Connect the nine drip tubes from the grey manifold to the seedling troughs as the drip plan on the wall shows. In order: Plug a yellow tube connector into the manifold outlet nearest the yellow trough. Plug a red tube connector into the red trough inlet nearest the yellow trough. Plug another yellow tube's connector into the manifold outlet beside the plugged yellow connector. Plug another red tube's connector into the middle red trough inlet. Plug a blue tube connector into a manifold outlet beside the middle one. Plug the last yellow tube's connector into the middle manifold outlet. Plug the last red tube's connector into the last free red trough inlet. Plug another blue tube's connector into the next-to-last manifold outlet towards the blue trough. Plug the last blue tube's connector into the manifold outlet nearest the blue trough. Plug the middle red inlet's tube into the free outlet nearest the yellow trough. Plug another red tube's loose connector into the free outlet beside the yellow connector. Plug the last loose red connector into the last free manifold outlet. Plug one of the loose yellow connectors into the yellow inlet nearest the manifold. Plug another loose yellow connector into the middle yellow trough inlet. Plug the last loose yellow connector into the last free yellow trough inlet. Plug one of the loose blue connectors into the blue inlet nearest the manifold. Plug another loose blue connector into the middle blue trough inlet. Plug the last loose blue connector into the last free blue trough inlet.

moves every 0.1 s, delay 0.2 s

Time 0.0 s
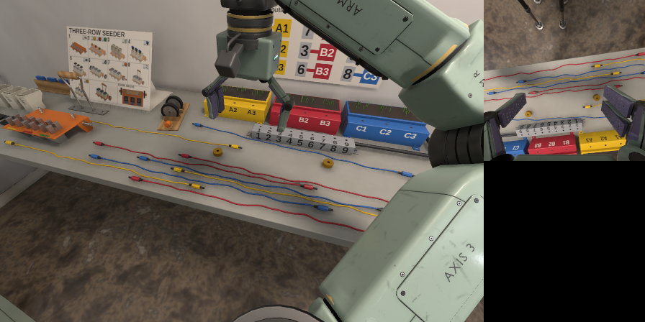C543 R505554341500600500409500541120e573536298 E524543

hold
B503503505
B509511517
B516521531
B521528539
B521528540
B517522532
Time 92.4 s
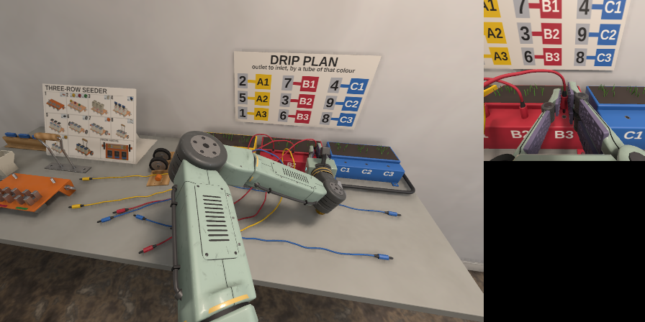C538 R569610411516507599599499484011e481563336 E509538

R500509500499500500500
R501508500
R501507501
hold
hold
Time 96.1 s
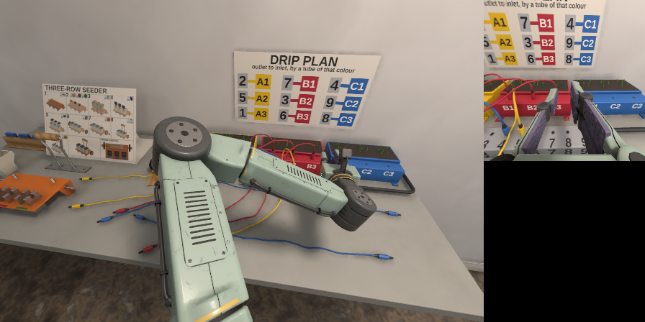C538 R572596382519522596598499481022e475554331 E509538

R524495443473496505500
R524500444472488505500e558485510
R523505446471480504500e569487508
R522507448470473502500e569489503
R520510453471469499500e559492498
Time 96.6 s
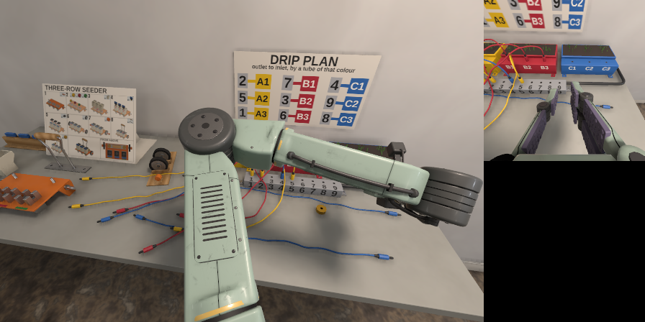C538 R583593352510564576599498489022e488551334 E509538

R517511460474466496500e545497497
R514512468477464493500e531504499
R513513473480463491500e517499498
R511515479483463489500e504501500
R510515483486462487500e495509504
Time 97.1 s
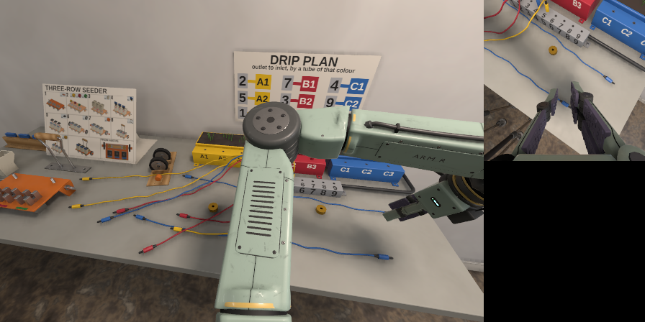C538 R592598330482593533588500548022e516548334 E509538

R508516488488462486500e487515507
R506517493490463486500e480518508
R505519498493467485500e475517507
R503522502495472485500e472525508
R501523505497483491500e481525507
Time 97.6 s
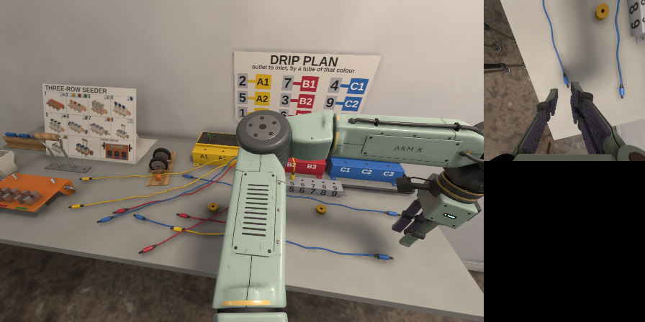C538 R597607323495600502537500593022e513553336 E509538

R500522505499492496500
R500514503
R500505501
hold
hold
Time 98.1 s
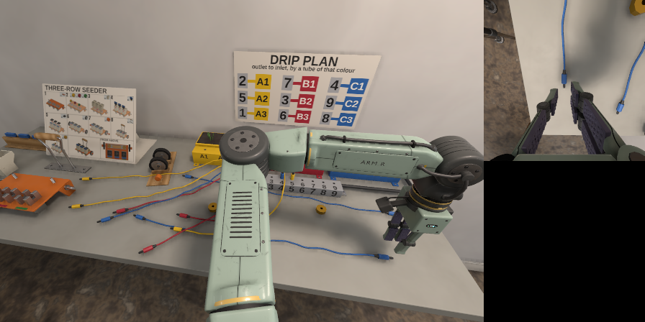C538 R598617325507600498515501599022e504563339 E509538

hold
R488513501
R479526502
R484529502
R495525500
R501521500e501507501
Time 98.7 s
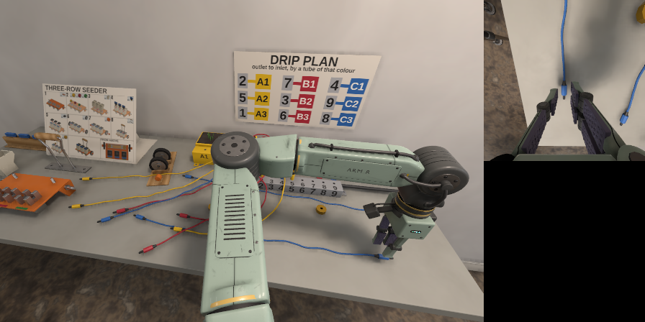C538 R592624325507600499515500599022e500566339 E509538

R501517499
R501509500501500500500
hold
hold
R500501500500500500478
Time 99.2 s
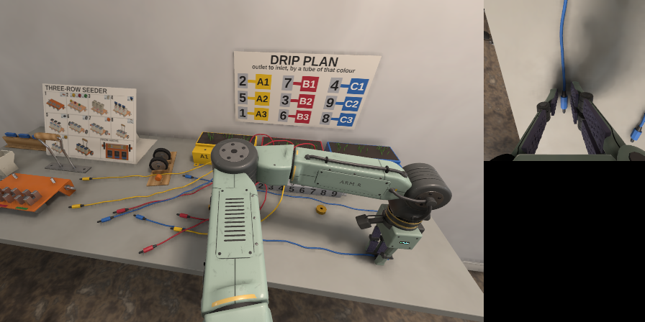C538 R592632325507600499515500599022e499570340 E509538

hold
hold
hold
hold
hold
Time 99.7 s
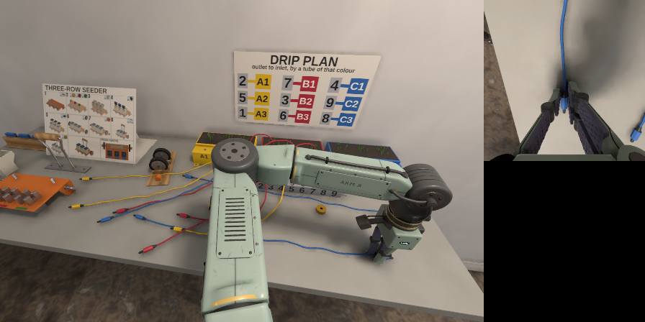C538 R592632325506600500515499599012e499570340 E509538

hold
hold
R500497500
R500478500
R499461501
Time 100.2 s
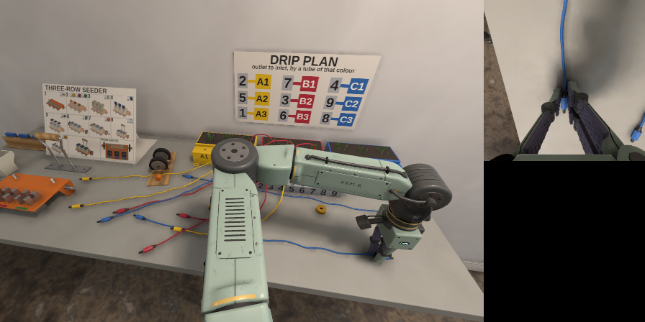C538 R592632325506600499515500599011e499570340 E509538

R499469500e499485498
R499488500e498493499
R500499500499500500500e501497499
hold
hold
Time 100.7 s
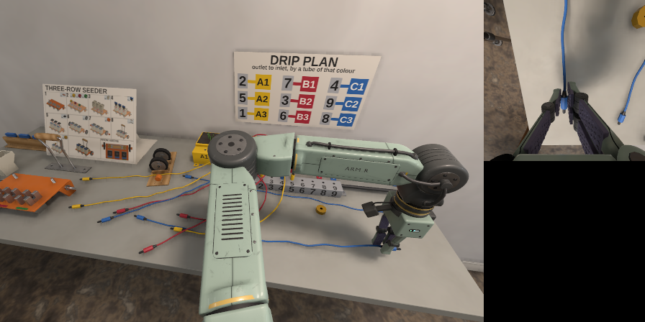C538 R592621325507600499515500599011e498565339 E509538

R501488505500503500500
R502477510500508501500
R505474516502519505500
R509479522504530510500e531486498
R513484524507537514500e541481495
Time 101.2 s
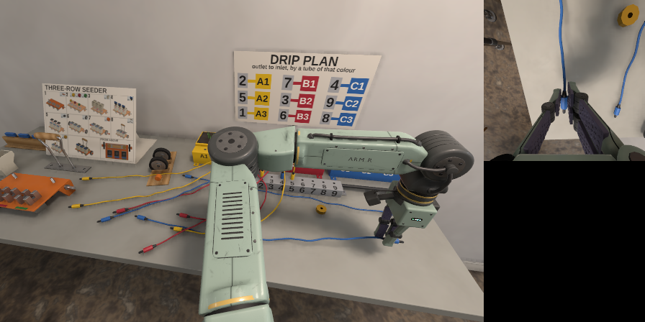C538 R592615328506600498521501598011e499563339 E509538

R516488523511539515500e542481493
R516491522515539514500e536484492
R515494522517540513500e526485492
R511496523520539512500e512485493
R507497524523538509500e499483494
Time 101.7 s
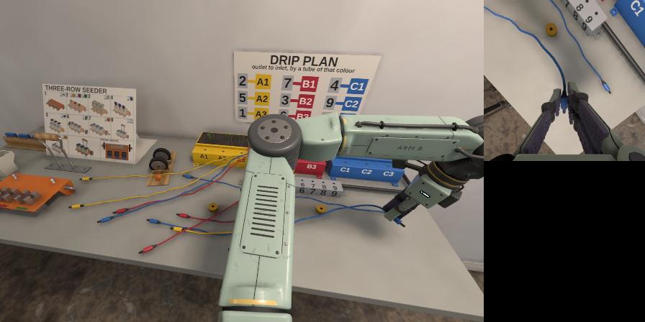C538 R600607341485597520580500560011e517555336 E509538

R499499526526536506500e481484497
R490501531530534504500e465494503
R476503537533528500500e448511508
R465504542535523497500e435520507
R456506543534516495500e433517501
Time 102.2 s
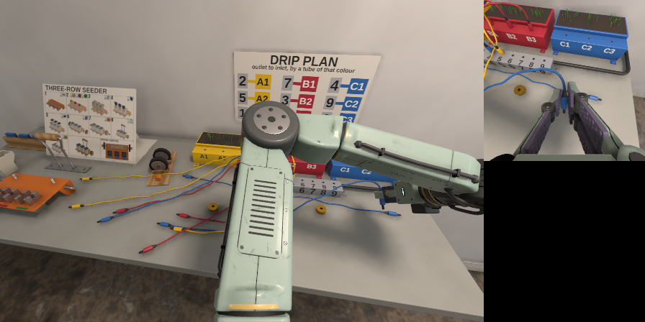C538 R599606355502573568600500498011e514548334 E509538

R454507541532509494500e444511496
R459510539529505494500
R467513536525502494500
R479514530518501495500
R492512523510500497500
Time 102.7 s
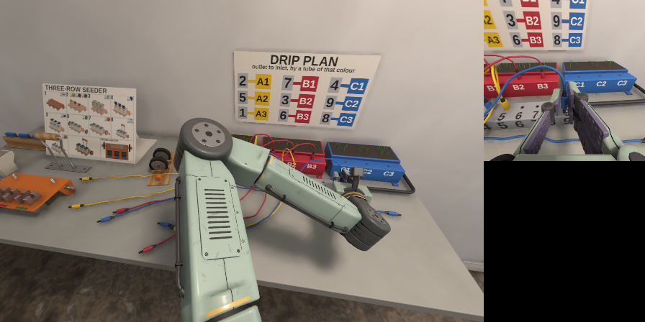C538 R577611378523523594597500476011e484556335 E509538

R499507513
R500502504501499500500
R500499500
hold
hold
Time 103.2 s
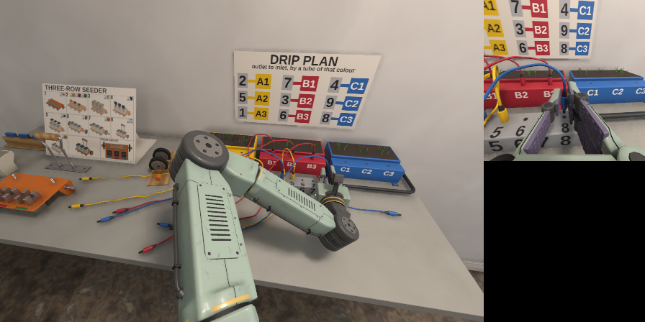C538 R573615386524510597597499476011e481563336 E509538

R500503499503501499500
R500505498505501498500
R500508499504500499500
R500508500
R500508500500500500500
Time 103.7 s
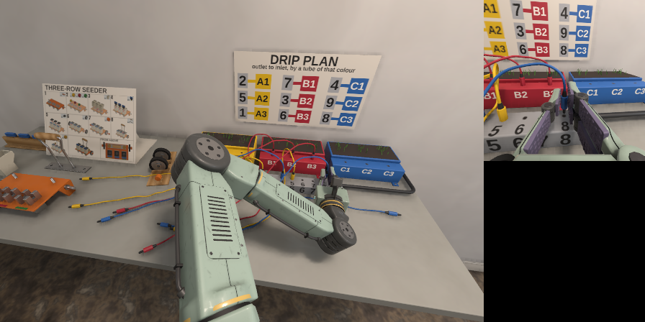C538 R573616385524506597597499476011e482565336 E509538

R500508500499500500500
hold
hold
R500505500
hold
R500506500498500501500
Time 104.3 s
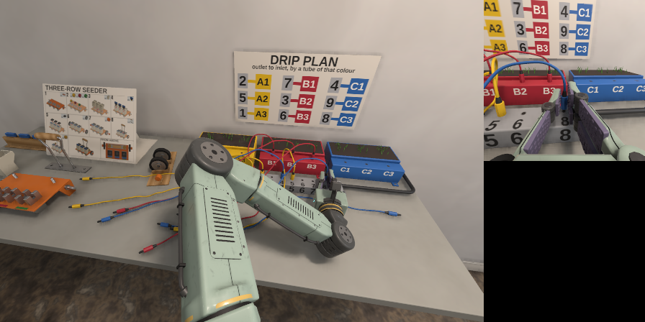C538 R573619385524504597597499476011e483568337 E509538

R500510500497500501500
R500517501496500501500
R500523501495500501500
R500527501
R500525501494500502500
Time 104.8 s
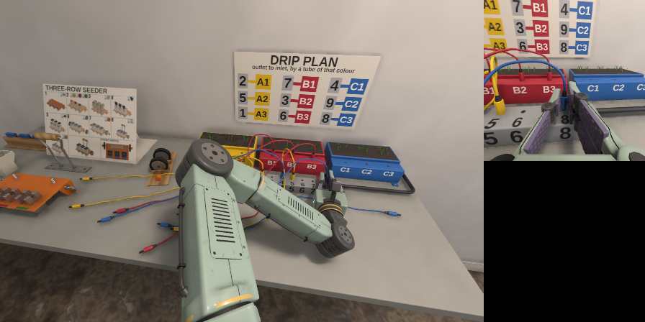C538 R574620386524505597597499476011e483569338 E509538

R500523501
R500516501494501502500e499498499
R500509500495501501500e499493499
R500502500497500501500e499494499
R500496500499500501500
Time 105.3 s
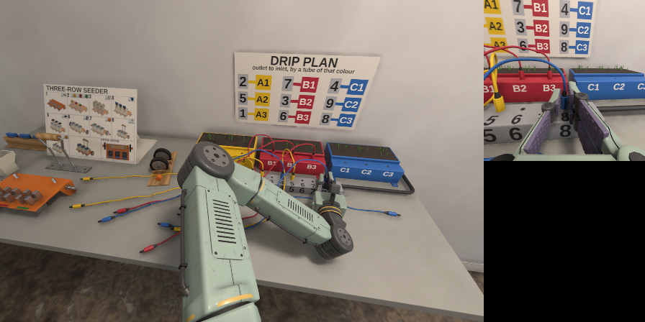C538 R574621386524503597597498476011e484570338 E509538

R500495500
hold
hold
R500495499502500499511
hold
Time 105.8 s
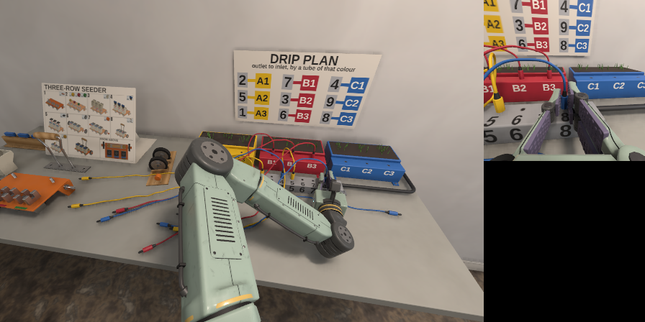C538 R573620385524506597597499476011e483568337 E509538

R500497499501500500500
hold
hold
hold
R499501496
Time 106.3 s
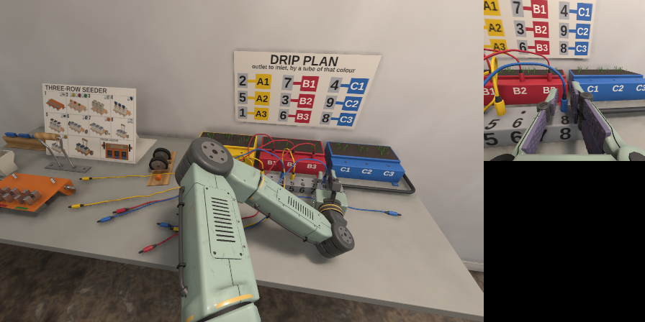C538 R573619385524504597597499476022e483568337 E509538

R497501488
R495499479
R493495473
R496491476498498500500
R502488487496494501500
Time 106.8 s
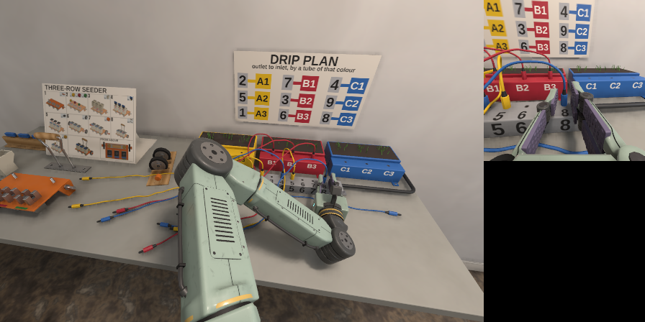C538 R572620382524504597597499476022e483568337 E509538

R509489498489491503500
R513494507478489504500e512493502
R515497510470488503500
R517497510464487502500
R518499508461487501500
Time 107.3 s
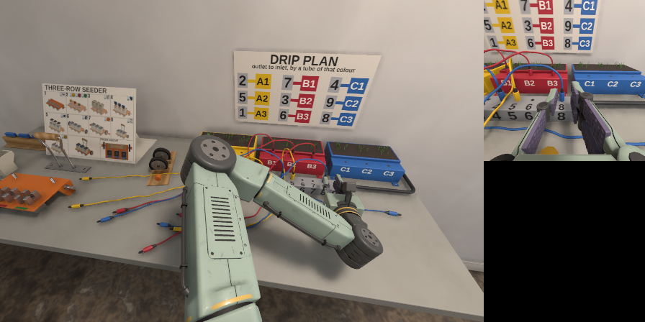C538 R574615375512522597599499487022e486566337 E509538

R519499506460488499500
R520500505460488497500
R520500503462487495500
R521500502462486493500
R522499502463485491500
